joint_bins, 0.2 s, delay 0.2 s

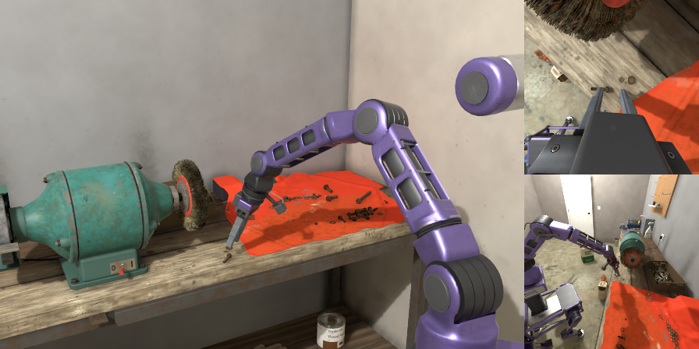R joints 52 42 24 83 -3 39 -28, 579 -336 931, 40 0 -92, -9 -100 -4, 31. Torso joints 75. Camera 110 913 1532, 28 -91 -30, -96 -29 -1

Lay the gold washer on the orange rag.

126 149 132 91 125 157 108 107 128
